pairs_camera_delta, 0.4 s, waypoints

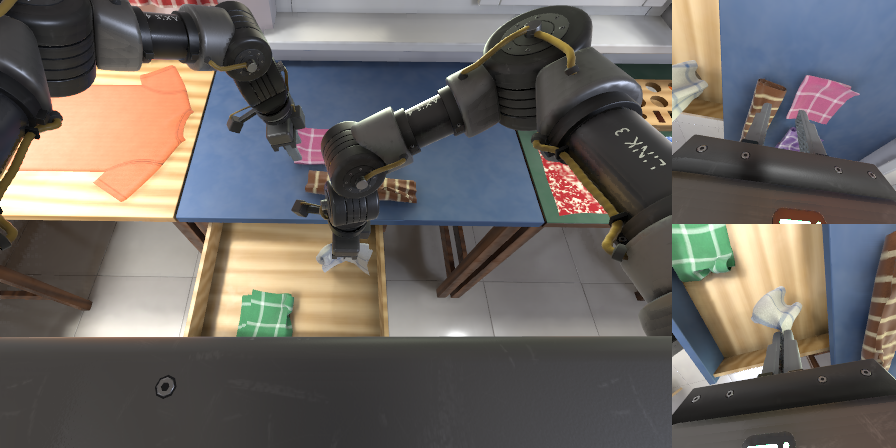R 12 43 703, -5 38 92, 1 -92 38, 2. L -91 -173 751, 20 36 91, -7 -92 38, 35. Base. Head 0 62. Camera 1486, 0 -47 -88

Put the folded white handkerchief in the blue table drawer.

R: position x=-7 y=+22 z=+42 rotation rx=+10.3 ry=+1.1 rz=-0.5 grip=+1 | L: position x=+0 y=+0 z=+0 | head pan=-0.2 tilt=+0.0
